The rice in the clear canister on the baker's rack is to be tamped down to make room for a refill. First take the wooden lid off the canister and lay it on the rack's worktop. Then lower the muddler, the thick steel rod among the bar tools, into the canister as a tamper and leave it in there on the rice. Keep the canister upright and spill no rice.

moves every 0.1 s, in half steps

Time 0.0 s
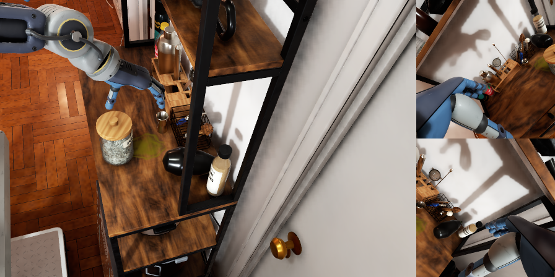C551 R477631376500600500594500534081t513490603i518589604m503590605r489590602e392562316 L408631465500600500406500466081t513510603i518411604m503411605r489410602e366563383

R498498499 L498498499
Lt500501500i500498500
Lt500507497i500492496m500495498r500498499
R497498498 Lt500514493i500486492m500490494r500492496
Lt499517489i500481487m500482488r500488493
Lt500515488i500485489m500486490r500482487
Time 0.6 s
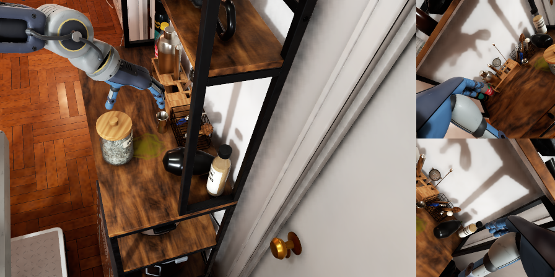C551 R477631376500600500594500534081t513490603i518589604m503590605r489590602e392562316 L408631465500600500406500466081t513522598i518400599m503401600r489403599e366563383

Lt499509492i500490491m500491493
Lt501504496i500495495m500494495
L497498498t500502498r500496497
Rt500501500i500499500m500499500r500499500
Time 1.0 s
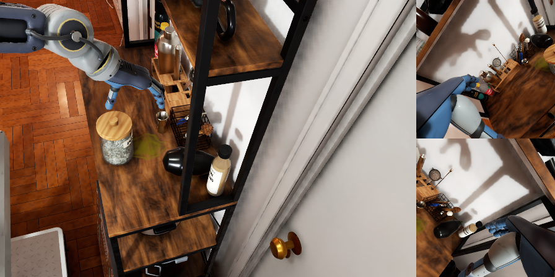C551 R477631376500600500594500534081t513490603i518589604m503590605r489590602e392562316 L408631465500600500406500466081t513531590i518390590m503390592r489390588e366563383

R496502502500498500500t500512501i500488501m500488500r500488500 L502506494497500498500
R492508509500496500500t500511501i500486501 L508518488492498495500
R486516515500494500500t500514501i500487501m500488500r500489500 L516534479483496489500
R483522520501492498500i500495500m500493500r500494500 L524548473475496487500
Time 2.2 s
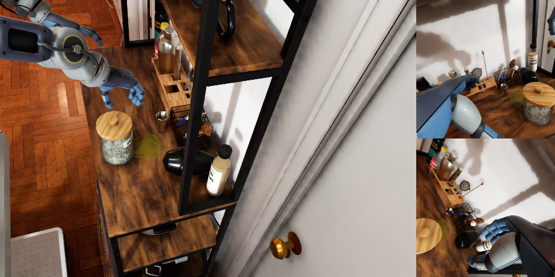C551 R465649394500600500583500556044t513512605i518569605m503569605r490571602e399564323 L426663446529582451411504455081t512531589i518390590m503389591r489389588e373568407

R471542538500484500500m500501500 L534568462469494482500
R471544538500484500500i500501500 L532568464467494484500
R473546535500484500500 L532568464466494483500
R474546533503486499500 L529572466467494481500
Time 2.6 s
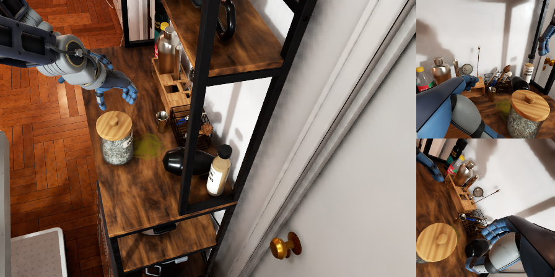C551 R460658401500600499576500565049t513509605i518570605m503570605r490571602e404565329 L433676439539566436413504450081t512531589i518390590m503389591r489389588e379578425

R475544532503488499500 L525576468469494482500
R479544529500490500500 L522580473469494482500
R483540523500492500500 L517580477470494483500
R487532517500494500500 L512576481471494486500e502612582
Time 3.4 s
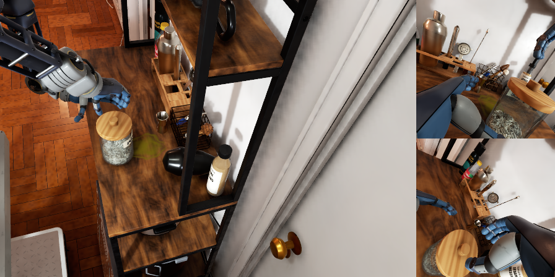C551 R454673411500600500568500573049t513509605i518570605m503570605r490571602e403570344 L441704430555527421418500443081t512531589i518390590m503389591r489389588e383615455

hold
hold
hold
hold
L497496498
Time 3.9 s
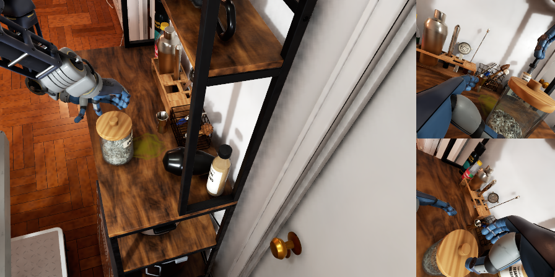C551 R454673411500600500568500573049t513509605i518570605m503570605r490571602e403570344 L441705430555526421418500443081t512531589i518390590m503389591r489389588e383615455

hold
hold
L502498497i500502501m500501501r500502501
R499504497 L509506489t500496504i500506505m500505504r500506504
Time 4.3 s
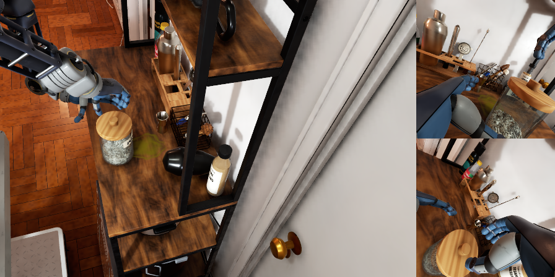C551 R454673411500600500568500573049t513509605i518570605m503570605r490571602e403570344 L441704429555526421418500443081t512531589i518390590m503390591r489389588e383615455

R501512498 L518516479499500497500
R500522500500498500500 L530524464i500505504m500505504r500505504
R502528501 L539528454t500497502i500506504m500505504r500504503
R502528501 L542524446i500506504m500505503r500504503
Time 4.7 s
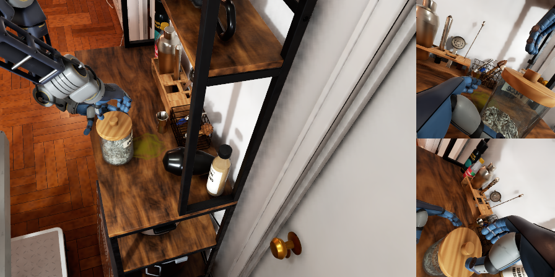C551 R455679411500600500568500574049t513509605i518570605m503570605r490571602e401572350 L449710421556525421418501443081t512527593i518398596m503396596r489396593e388622457

R502524501 L536520447t500499501i500505504m500505504r500504503
R502518501 L528512456t500503497i500505503m500505503r500504503
R500512500 L518508469i500505503m500504503r500504503
R501506498 L508502484i500506503m500505503r500504503
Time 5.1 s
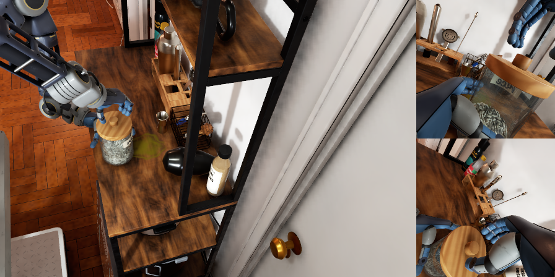C551 R455683412500600500568500574049t513509605i518570605m503570605r490571602e399574356 L454713413556525421418501443081t512529591i518404600m503402600r489401597e395627456

Li500505503m500504503r500504503
Li500504503m500505503r500505503
Li500504503m500505503r500505503
Li500503502m500505503r500505503
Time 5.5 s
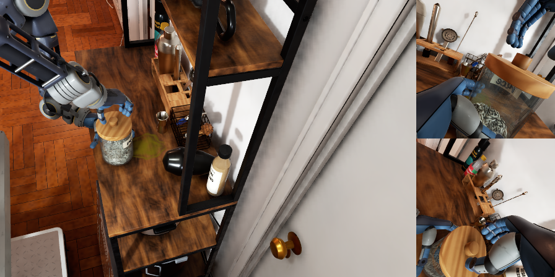C551 R455683412500600500568500574049t513509605i518570605m503570605r490571602e399575356 L455713413556525421418501442081t512529591i518408603m503407604r490406600e395627456

Li500501500m500505502r500505502
Lm500505501r500505501
Lm500505500r500505501
Lm500505500r500506500
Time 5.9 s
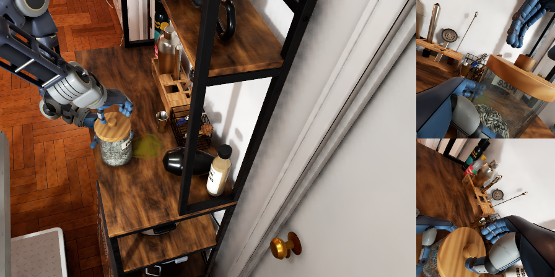C551 R455683412500600500568500574049t513509605i518570605m503570605r490571602e399575356 L455713413556525421418501443081t512529591i518410604m503413605r490412602e395627456

Lm500505500r500506500
Lm500505500r500505500
Lt500501500m500505500r500505500
Li500499500m500501500r500502500
Lt500492505i500507502m500503500
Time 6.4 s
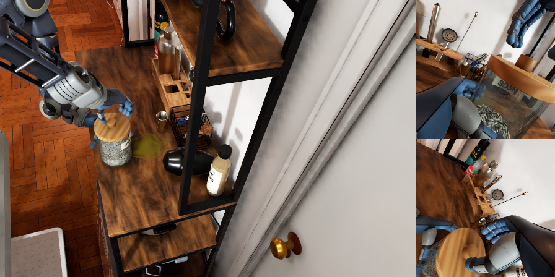C551 R455683412500600500568500574049t513509605i518570605m503570605r490571602e399575356 L455713413556525421418501443081t512531590i517411604m503418605r490419602e395627456

Lt501483510i500514504m500506501r500503501
Lt501476512i500519504m500509500r500504501
Lt501479511m500510500r500506501
Lm500511500
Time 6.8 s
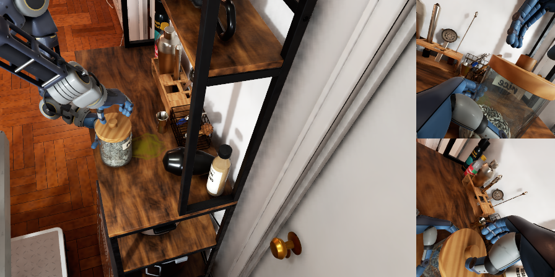C551 R455683412500600500568500574049t513509605i518570605m503570605r490571602e399575356 L454713413556525421418501443081t513526594i518416606m503418606r490419602e395627456

hold
Lt499481509
hold
Rt500501500i500499500m500499500r500499500
R496506495t500505500i500495500m500495500r500495500
R496520491e478516531
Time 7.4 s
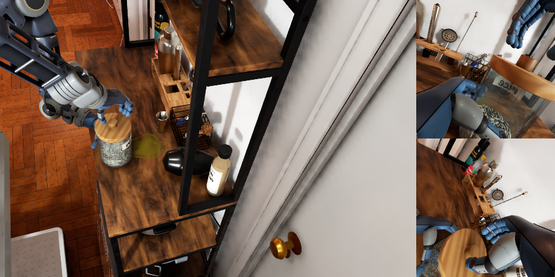C551 R455683412500600500568500574048t513509605i518570605m503570605r490570602e398575357 L454713413556525421418501443081t513527593i518417606m504419606r490420603e395627456

R498528489t500505500i500495500m500495500r500495500e477522540 Lt499481509
R496526491t500504500i500495500m500495500r500495500e484520533
R498516492t500504500i500495500m500495500r500495500e492514521
Rt500504500i500495500m500495500r500495500e496506510
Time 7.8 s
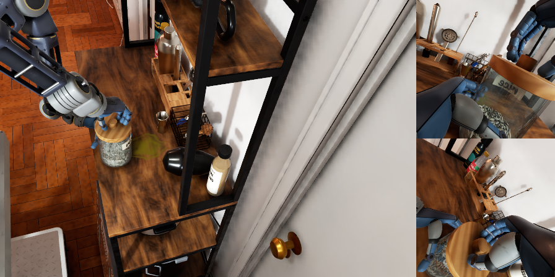C551 R455688410500600500568500574036t513514605i518563605m503563605r490564602e395579363 L454713413556525421418501443081t513527593i518417606m504419606r490420603e395627456

Rt500504500i500495500m500495500r500495500 Lt498482509
Rt500505500i500495500m500495500r500495500
Rt500505500i500495500m500495500r500495500
Rt500505500i500495500m500495500r500495500
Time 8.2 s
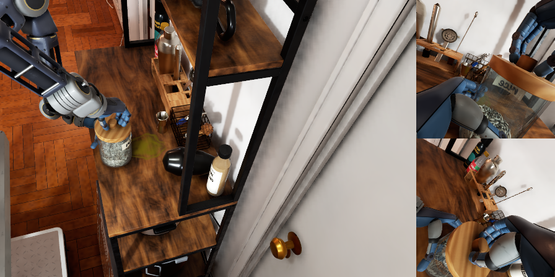C551 R455689410500600500568500574025t513520605i518557605m503557605r490557602e395579364 L454713413556525421418501443081t512527592i518417606m504419606r490420603e395627456

Rt500505500i500495500m500495500r500495500
Rt500505500i500494500m500495500r500495500
Rt500500499i500499500m500495500r500494500 Lt500483509i499513502
Rt500503499i500498499m500499499r500494500
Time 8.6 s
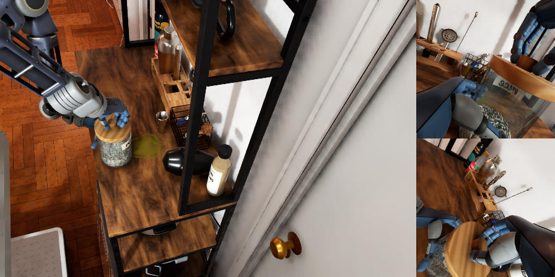C551 R455689410500600500568500574019t513522605i518554606m503552606r490552602e395579364 L454713413556525421418501443081t511527592i518417606m504419606r490420603e395627456

Rt501516496i499491497m500497498
Rt502527491i499485495m500494497
Rt503533486i499481492m500491496
Ri499480492
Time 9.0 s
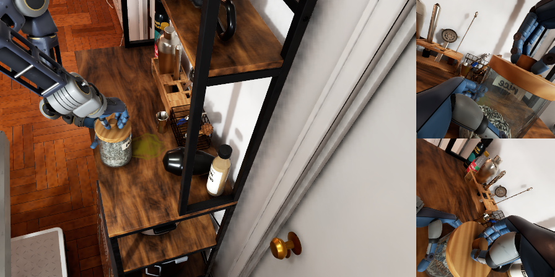C551 R455689410500600500568500574016t512524605i518554606m503552605r490547602e395579364 L454713413556525421418501443081t512528592i517418606m503419606r490420603e395627456

Rm501490496r500499500
hold
R499496497i500479492 L499500497
R499494497
R498492499 Lt498484509i500512502
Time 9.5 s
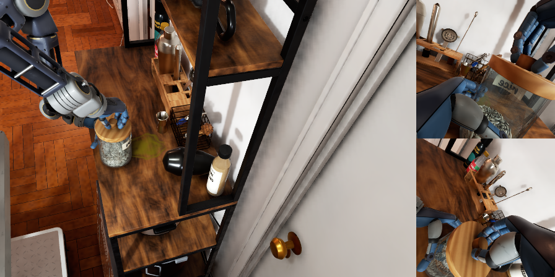C551 R455689410500600500568500574015t512525604i519554606m503552605r490546602e395579363 L455713413556525421418501443081t513528592i517418606m503420606r490420603e395627456

R497490501 L498500499
R497490501 L499500497t498490505i500508501
R498488499t506528487m501490495 Li499509501r500500499
R498486499 L499502497
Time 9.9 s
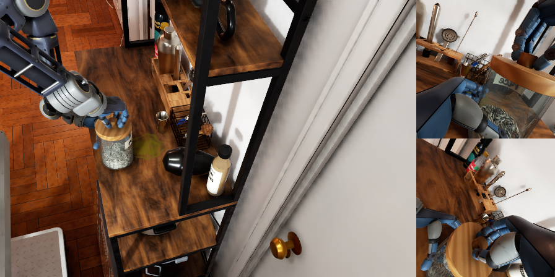C551 R455687410500600500568500573014t511526604i522553606m503552606r490546602e395578362 L455713413556525421418501442081t512522596i518422607m504424606r490424603e395627456

R498486499 Lt499491504i499508501
R498486499i494478490 Lt499490504i500510500m500511499r500504500
R498484499 Lt500479505i500517497m500512499
R498480499 L499496497t501479505i500517497m500510499r500504500
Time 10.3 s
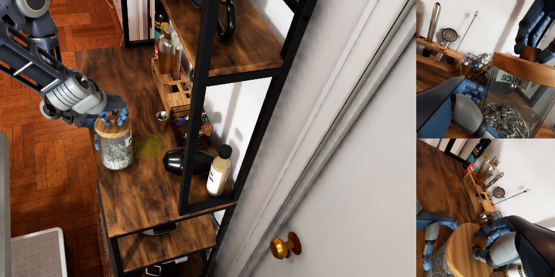C551 R455685410500600500568500574012t511527604i527551605m504552605r490546602e396576360 L455713413556525421418501443071t511514601i518428607m504433605r490426602e395627456

R498474496t508527488i490480490m500488495 Lm500504499r500504500
R497470498 L499496497t500479503i500515497m500505499r500504500
R496478500i491478489m501488494 Lt501479503i500515497m500512498
Rt510529487i498478491 Lt502483501m500513499r500503500
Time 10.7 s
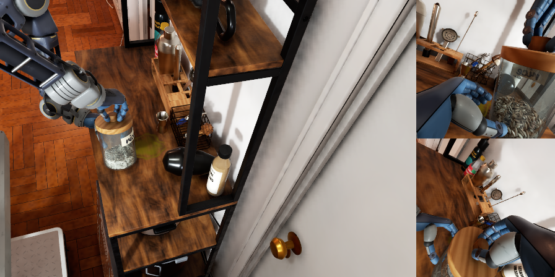C551 R455681410500600500568500574015t514525604i516553606m502552605r490545602e398573354 L455713413556525421418501443038t511493605i517444604m504440604r490431602e395627456

Ri501480492r500501500 Lt502490500m500511499
Rt503530487m501490496r499503501 Lt502493499i500503500r500502500
Rt500530486i504483493 Lt502485496i500513499m500514499r500503500
Rt497529486i501481492 Lt502484495i500513498
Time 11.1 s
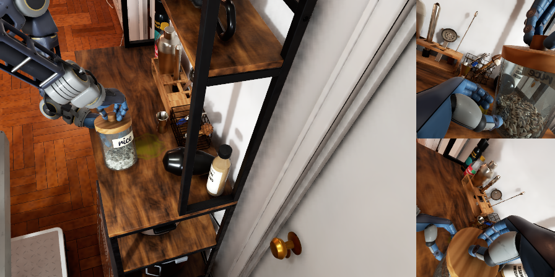C551 R455681410500600500568500574013t520526604i517552605m502551605r490544601e398573354 L455713413556525421418501443017t511482605i518451603m503452603r490433602e395627456

R498496499500500500500 L498498499t503484495i499513497m501512498r500503500
Rt496528487 Lt503487496i499511497r500503500
Lt502490497i499508498r500503500
Lt502490497i499508498r500503499
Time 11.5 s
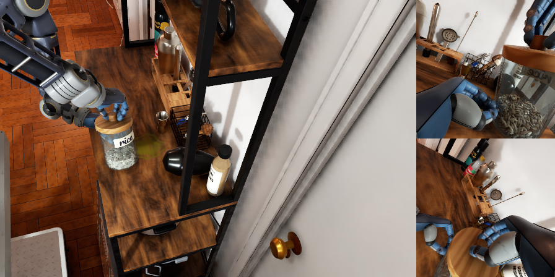C551 R455680410501600499568500574013t518526604i518551605m502552605r489546602e398573353 L454713414556525421418501443000t512470602i517463602m504463602r490437602e395627456

Rt496528487m502489495r501500500 Lt502488496i499509497m500502499r500503499
Lt502490496i500507497r500503500
Lt501498499i499501500m499499501r500501500
Lt500501503i500493503m499495503r500504501
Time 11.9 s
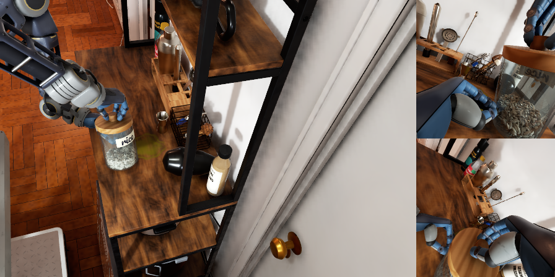C551 R455680410500600499568500574014t516526604i518551605m503553605r490546602e398573353 L454713414556525421418501443000t512470602i516464603m504463603r490440602e395627456

Rt497528487m501487494 Lt501501503r500504500
L499498497t500500502i501495502
R497496498 Lt501496500r500505500
Lt500495500
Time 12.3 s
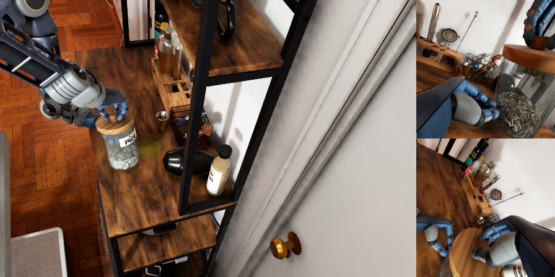C551 R455680410501600500568500574014t513526604i518550605m502554606r490546602e398573353 L455713414556525421418501443000t512471604i518459605m503458605r490444602e395627456

Rt500528488i499484493m502485493 Lr500504500
Lt500495500i500499500r500505500
Lt501498500i500501500r500508500
Lt502488495i499507497m500504498r500510500
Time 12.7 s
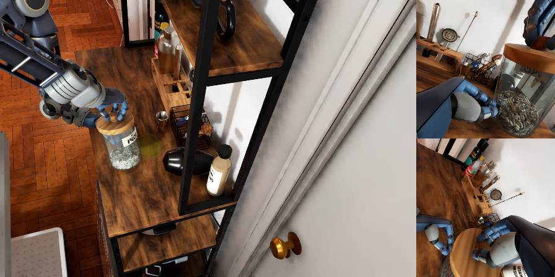C551 R455680410501600500568500574013t511526604i519548604m503554606r490546602e398573353 L455713413556525421418501443000t512467605i518458605m503458605r490450602e395627456

Rt503528487i498488494r500499500 Lt502485494i499509497
Lt501494498i500503499m500502499
Lt501498499i500502499m501500500
Lm501500500
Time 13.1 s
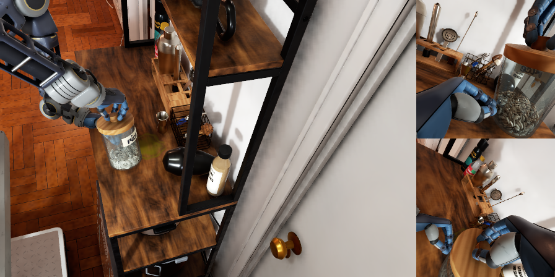C551 R455680410501600500568500574013t511526604i518548604m503554606r490546602e398573353 L454713414556525421418501443000t512466604i518459605m503459605r490458602e395627456

Lt501498499i500501500
hold
Lm499500500
hold
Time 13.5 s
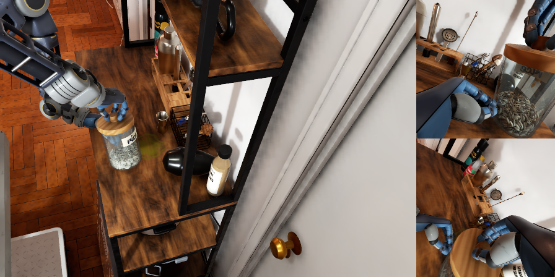C551 R455680410501600499568500574013t511526604i518548604m503555606r489546602e398573353 L454713414556525421418501443000t512467604i518459605m504459605r490458602e395627456

Rt504527488i499488495m501484493r500498499
hold
R497500498 L497498501t501502500i500496501m500495501r499495502
R499502497502500501500 L492498505t500526503i502473503m498471503r497471503
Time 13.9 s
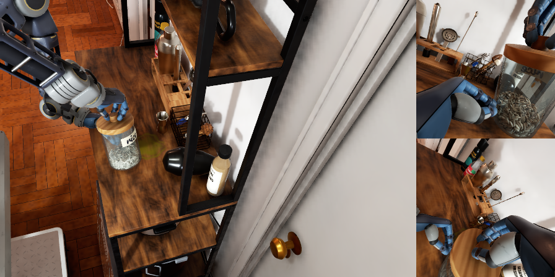C551 R455680410501600500568500574012t513526604i518548604m503554606r489546602e398573353 L454713413556525421418501443000t512466604i518459605m503459605r490458602e395627456

R499504497 L486496510501500503500t499552494i503448496m499445495r498442493
R498506499 L482496517t500559486i503438485m501438485r500439484
R497508498 L480496520t499544482i499454482
R498508496t501520490i499491496m500493498r501496499 L478496519t501522486i497474484r502481488
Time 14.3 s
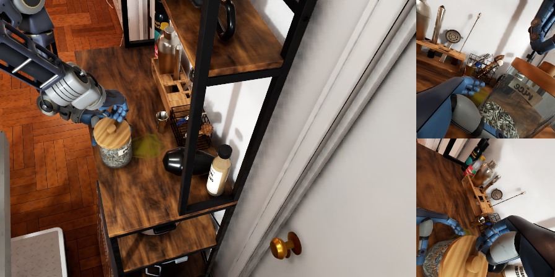C551 R455682410500600500568500574000t514538600i518544603m504542600r489545601e397574356 L451713417555526421418500443081t512523596i521399597m503397596r488396593e392625457

R499512497i499488495 L478496519t501508493i497491493m500492495r501493495
R498512499t499493505i500502502m499505505r500499501 L481496519m500497498
R497510498t499494505i500500502m500501504r500499501 L483498515
Rt499496504i499499501m500500503 L485498512
